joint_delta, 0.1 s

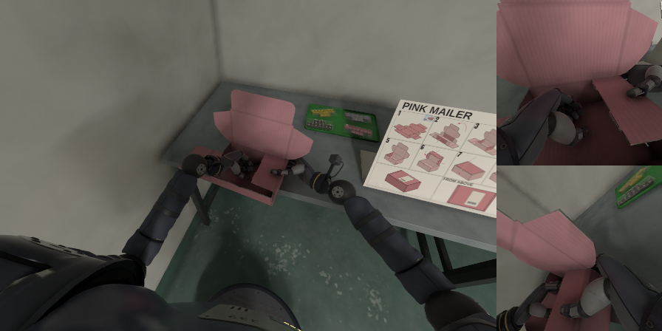R joints 31 27 -51 90 81 -23 52, 548 46 75, -12 98 -17, 97 7 -23, 78, tips 23 2 125, 21 94 126, 4 95 125, -12 97 121, -27 100 105. L joints 5 19 -7 109 41 -59 21, 525 139 27, 10 -58 -81, -99 1 -13, 21, tips 15 -29 124, 21 -65 125, 4 -65 126, -12 -64 121, -28 -67 109. Torso joints 658. Base. Head 16 51. Camera 120 20 584, 61 18 -77, 28 -96 0

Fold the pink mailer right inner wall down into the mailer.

R500495498490509500487502t492497500i500500500m500498500r500499500l499501499 L503499499483508502494501t500500500i500500500m500500500r496484504l500501500 B500500500 E500500
